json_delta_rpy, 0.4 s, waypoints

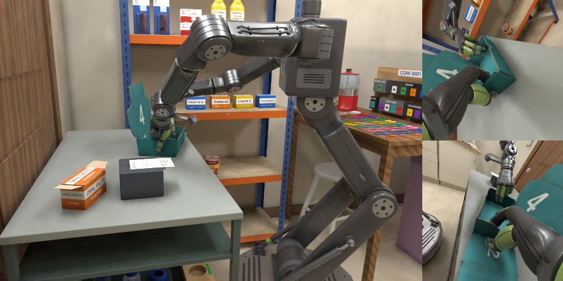R 518 -107 36, -22 26 -94, 5 96 26, 25, tips 15 27 125, 24 67 125, 6 67 125, -10 41 66, -21 39 59. L 522 109 32, 31 -6 -95, -4 100 -8, 4, tips 15 -43 123, 23 -61 123, 6 -62 122, -10 -45 58, -22 -41 51. Base. Camera 215 1235 372, 10 -96 -26, -99 -11 2

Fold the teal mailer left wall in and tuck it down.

{"right": {"position": {"x": 0.5, "y": -0.1, "z": -0.7}, "rotation": {"roll": 0.0, "pitch": 0.2, "yaw": 0.0}, "thumb": {"thumb_x": 0.0, "thumb_y": -0.2, "thumb_z": 0.2}, "index": {"index_x": 0.0, "index_y": 0.1, "index_z": 0.0}, "middle": {"middle_x": 0.0, "middle_y": -0.3, "middle_z": 0.4}, "ring": {"ring_x": 0.2, "ring_y": -0.8, "ring_z": -0.4}, "little": {"little_x": 0.3, "little_y": 0.0, "little_z": 0.0}}, "left": {"position": {"x": -2.0, "y": 1.4, "z": -20.5}, "rotation": {"roll": 1.3, "pitch": 1.4, "yaw": 0.6}, "grip": 0.00, "thumb": {"thumb_x": 2.2, "thumb_y": -17.8, "thumb_z": -8.0}, "index": {"index_x": 0.2, "index_y": 1.6, "index_z": -1.0}, "middle": {"middle_x": 0.0, "middle_y": -0.3, "middle_z": 1.2}, "ring": {"ring_x": 0.0, "ring_y": 1.0, "ring_z": -1.0}, "little": {"little_x": 0.6, "little_y": 0.6, "little_z": 0.5}}}
